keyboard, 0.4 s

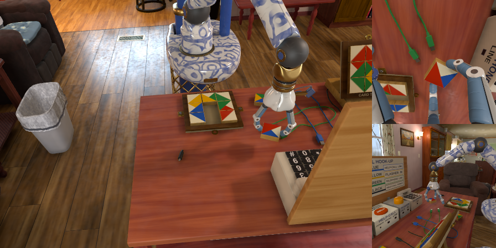R 248 571 576, 0 100 0, -35 0 -94, 108, tips 0 -112 126, 34 17 148, -33 17 148. Base. Camera 1426, -3 69 72, 100 4 0

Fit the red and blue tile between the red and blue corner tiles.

> a79 r1 w50 e32 x15
